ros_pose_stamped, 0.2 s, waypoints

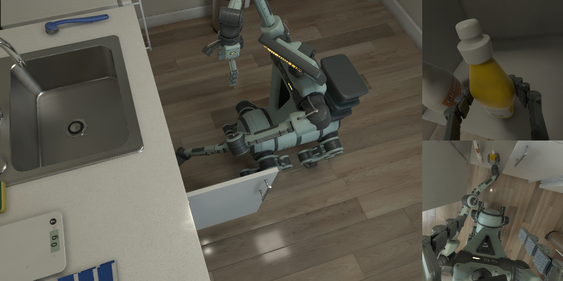R 407 20 949, 0 0 -100, 0 -100 0, 116. L 808 101 276, 81 26 -52, 31 -95 0, 75. Camera 687 717 1839, -14 -44 -89, -96 29 1
right_pose: {position: {x: 0.4067, y: 0.0203, z: 0.9493}, orientation: {x: -1.000, y: 0.000, z: -0.001, w: 0.001}}
right_gripper: {position: 0.1160}
left_pose: {position: {x: 0.8084, y: 0.1015, z: 0.2756}, orientation: {x: -0.860, y: -0.136, z: -0.486, w: 0.076}}
left_gripper: {position: 0.0750}

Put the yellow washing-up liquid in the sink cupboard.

right_pose: {position: {x: 0.4069, y: 0.0197, z: 0.9494}, orientation: {x: -1.000, y: 0.000, z: -0.001, w: 0.001}}
left_pose: {position: {x: 0.8094, y: 0.1033, z: 0.2746}, orientation: {x: -0.860, y: -0.136, z: -0.485, w: 0.076}}
left_gripper: {position: 0.1015}
